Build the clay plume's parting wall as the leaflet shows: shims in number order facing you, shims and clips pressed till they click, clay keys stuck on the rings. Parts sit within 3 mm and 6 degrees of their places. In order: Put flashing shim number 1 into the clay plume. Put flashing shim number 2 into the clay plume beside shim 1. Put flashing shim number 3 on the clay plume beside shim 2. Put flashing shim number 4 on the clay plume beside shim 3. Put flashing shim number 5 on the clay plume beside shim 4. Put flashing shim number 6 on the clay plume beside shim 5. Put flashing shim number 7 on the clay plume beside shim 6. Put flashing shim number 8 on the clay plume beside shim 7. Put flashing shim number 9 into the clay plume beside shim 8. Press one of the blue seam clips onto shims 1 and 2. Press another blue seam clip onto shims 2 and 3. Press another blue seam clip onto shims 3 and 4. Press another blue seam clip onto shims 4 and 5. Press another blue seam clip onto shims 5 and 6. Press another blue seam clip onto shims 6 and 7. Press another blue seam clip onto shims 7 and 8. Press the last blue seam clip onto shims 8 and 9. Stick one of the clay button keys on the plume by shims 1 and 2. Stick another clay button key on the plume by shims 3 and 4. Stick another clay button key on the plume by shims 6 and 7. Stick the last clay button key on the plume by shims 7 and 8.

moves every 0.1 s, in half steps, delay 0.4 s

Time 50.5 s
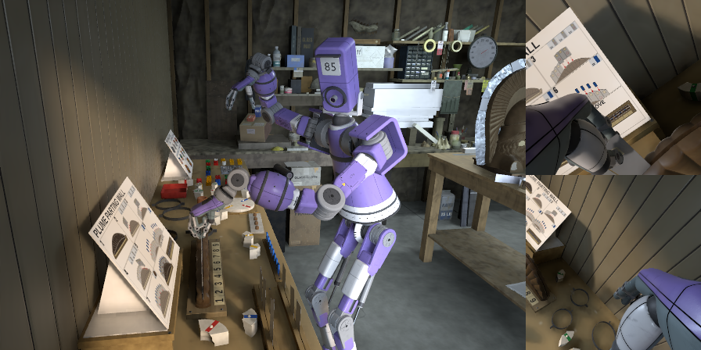C516 R475542681500600499410499457096t515488623i521606624m504606625r487607622e511554733 L450628533492600497598508516000t515459624i523449625m505448624r490457556e550600535

hold
hold
hold
L500502500t501471485i497516492m500513492
L500506500t501470484i496517492m500514492
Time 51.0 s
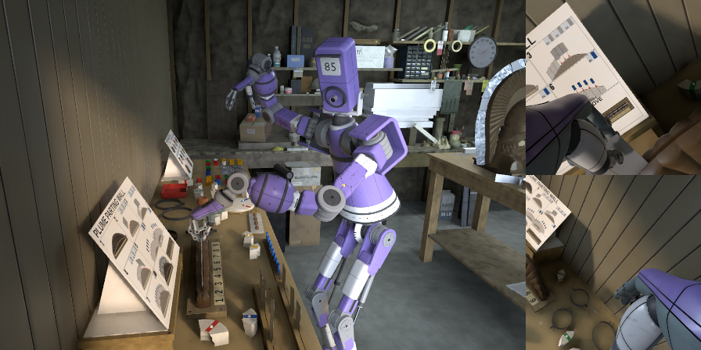C516 R475542681500600499410499457096t515488623i521606624m504606625r487607622e511554733 L450630533492600497598508516000t515459624i523449625m505448624r490457556e551601535

L500510500t502470484m500514491
L500512500m502515490
L501516502m500514492
L501522502t501469484m498511494
L502526499i494517491m499512493
L502530499
